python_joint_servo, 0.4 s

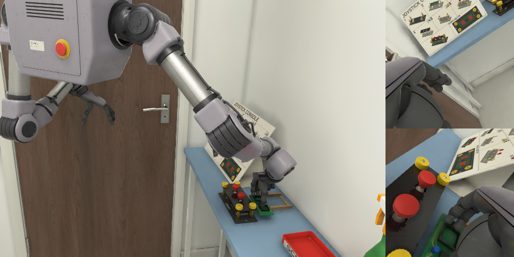R joints -14 47 81 83 -44 -60, 351 -515 848, 1 -1 -100, 84 55 0, 58, tips 15 11 124, 24 84 125, 5 84 125, -12 42 56, -28 39 51. L joints -17 -2 139 25 -94 -39, 320 190 1019, 0 0 -100, -70 72 0, 96, tips 15 12 123, 26 -105 124, 5 -106 125, -16 -106 122, -40 -102 103. Torso joints 615. Base. Camera -721 -684 1484, 87 37 -34, 41 -91 6
right.servo_j([-0.248, 0.820, 1.407, 1.441, -0.775, -1.044])
right.gripper.move(0.058)
right.move_thumb(0.015, 0.011, 0.124)
right.move_index(0.024, 0.084, 0.125)
right.move_middle(0.005, 0.084, 0.125)
right.move_ring(-0.012, 0.042, 0.056)
right.move_little(-0.028, 0.039, 0.051)
left.servo_j([-0.303, -0.027, 2.430, 0.433, -1.645, -0.672])
left.gripper.move(0.096)
left.move_thumb(0.015, 0.012, 0.123)
left.move_index(0.026, -0.105, 0.124)
left.move_middle(0.005, -0.106, 0.125)
left.move_ring(-0.016, -0.106, 0.122)
left.move_little(-0.040, -0.102, 0.103)
torso.move(0.615)
base.move(0.000, 0.000, 0.000)

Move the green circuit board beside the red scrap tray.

right.servo_j([-0.615, 1.017, 1.781, 1.004, -0.425, -0.155])
right.gripper.move(0.043)
right.move_thumb(0.016, 0.020, 0.124)
right.move_index(0.024, 0.080, 0.125)
right.move_middle(0.005, 0.078, 0.124)
right.move_little(-0.027, 0.040, 0.051)
left.servo_j([-0.303, -0.028, 2.430, 0.431, -1.645, -0.674])
